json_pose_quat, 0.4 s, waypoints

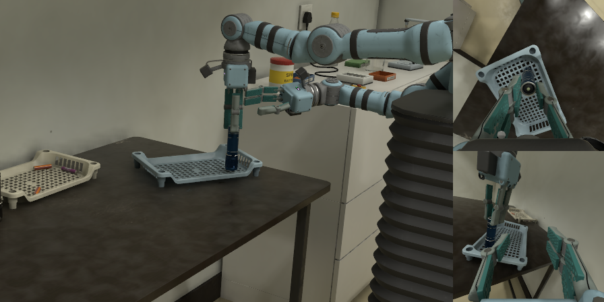R 591 48 882, 52 85 -9, 84 -48 26, 65. L 564 206 864, -3 0 -100, -59 81 1, 25. Camera -329 1736 1314, 49 -82 -28, -85 -52 6
{"right": {"position": [0.591, 0.048, 0.882], "rotation": [0.249, -0.591, -0.443, -0.626], "gripper": 0.065}, "left": {"position": [0.564, 0.206, 0.864], "rotation": [0.013, 0.311, -0.950, -0.003], "gripper": 0.025}}

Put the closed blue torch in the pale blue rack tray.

{"right": {"position": [0.590, 0.048, 0.882], "rotation": [0.250, -0.591, -0.442, -0.627]}, "left": {"position": [0.565, 0.206, 0.856], "rotation": [0.012, 0.311, -0.950, -0.003], "gripper": 0.013}}
